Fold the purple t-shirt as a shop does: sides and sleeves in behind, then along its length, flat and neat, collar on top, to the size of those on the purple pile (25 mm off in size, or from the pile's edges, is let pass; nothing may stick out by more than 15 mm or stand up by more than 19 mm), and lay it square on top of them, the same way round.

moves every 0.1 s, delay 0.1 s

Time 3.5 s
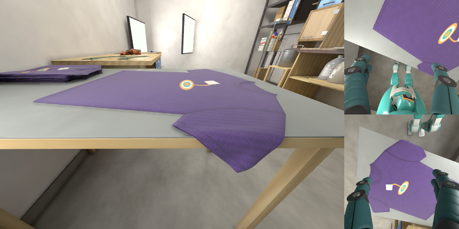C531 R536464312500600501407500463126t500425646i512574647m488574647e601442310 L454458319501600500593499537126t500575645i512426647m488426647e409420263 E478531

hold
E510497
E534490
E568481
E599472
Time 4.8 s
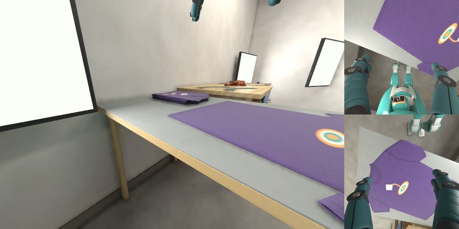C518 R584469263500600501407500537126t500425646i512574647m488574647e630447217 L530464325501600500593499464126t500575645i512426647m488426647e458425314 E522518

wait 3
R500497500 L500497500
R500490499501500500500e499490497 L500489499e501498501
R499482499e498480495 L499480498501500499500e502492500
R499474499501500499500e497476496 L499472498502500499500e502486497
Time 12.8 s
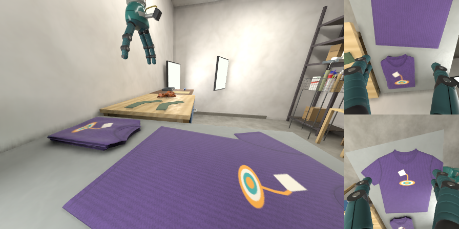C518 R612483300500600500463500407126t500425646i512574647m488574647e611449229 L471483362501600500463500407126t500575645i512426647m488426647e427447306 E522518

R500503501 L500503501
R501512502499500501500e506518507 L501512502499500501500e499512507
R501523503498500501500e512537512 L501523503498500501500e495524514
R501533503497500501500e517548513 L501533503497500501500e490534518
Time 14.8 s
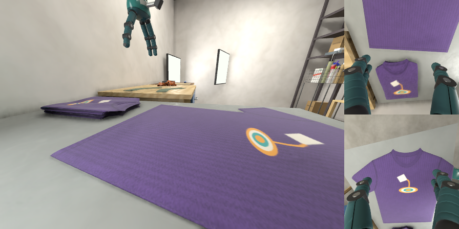C518 R613475303500600500463500407126t500425646i512574647m488574647e624449237 L472475365501600500463500407126t500575645i512426647m488426647e421449321 E522518

R502510504t500505501i500498501m500498501e500496498 L502510504t500495501i500503501m500503501e498496498
R503513506t500511503i500491502m500491502e500496498 L502513505t500489504i500509503m500509503e499497499
R503517508t500497497i500501498m500501498e500497499 L503517507t500503497i500499498m500499498e500498499
R504522510t500499498i500496498m500496498e499500501 L503522508t500501497i500500498m500500498e501499501
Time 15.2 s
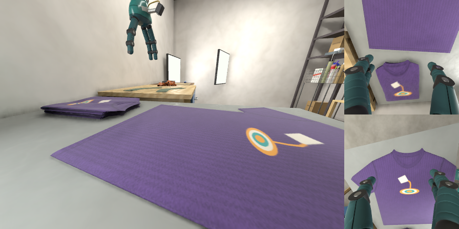C518 R614479305500600500463500407116t500434648i512567649m488567649e624448236 L473479366501600500463500407116t500566649i512433649m488433649e420448321 E522518

R505525512t500498497i500501498m500501498e499504505 L504525510t500503497i500499498m500499498
R505527512t500502499i500498499m500498499 L504527511t500498499i500502499m500502499
R505527512t500504499i500497499m500497499 L505527511t500496500i500504500m500504500
R506528513t500504500i500496500m500496500 L505528510t500495500
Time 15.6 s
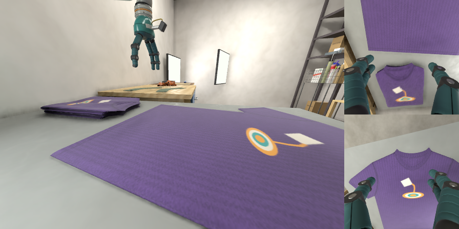C518 R616491310500600500463500407114t500434646i512564647m488564647e624451239 L475491371501600499463500407115t500566646i512434647m488434647e422451322 E522518

R506527513t500504500i500496500m500496500 L505527510501501501500i500504500m500504500
R505528512t500503500i500495500m500495500 L505528511t500494500i500507500m500507500
R505528512 L504528511500500500500t500498500i500503500m500503500
R505527513t500506500i500495500m500495500 L504528511t500495500i500503500m500503500
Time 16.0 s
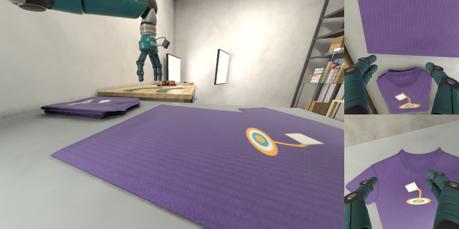C518 R618503316500600500463500407104t500438646i512559647m488559647e623456243 L477503376500600500462500407103t500560646i512440647m488440647e425456324 E522518

R505527513500501500500t500503500i500495500m500495500 L504527511t500494500i500503500m500503500
R505527513t500506500i500495500m500495500 L505527510i500508500m500508500
R505527512t500502500i500495500m500495500 L505527510t500499500i500502500m500502500
R505527512t500506500i500495500m500495500e494509510 L505527510t500489501i500510501m500510501
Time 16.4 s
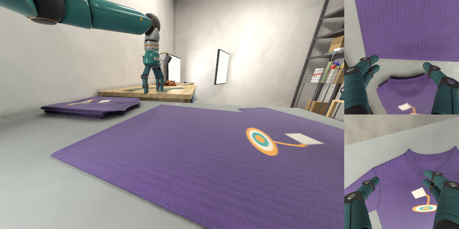C518 R620513321499600499462499408094t500443646i512554647m488554647e621461246 L479513380500600499463500407093t500555646i512445647m488445647e428460325 E522518

R505526512t500502500i500495500m500495500 L504525510t500497500i500504500m500504500
R505522511t500506500i500495500m500495500 L504523509t500492499i500507499m500507499
R504519508t500502500i500495500m500495500 L503519508t500499499i500502499m500502499
R503515507t500507500i500495500m500495500 L503515506t500488500i500510500m500510500
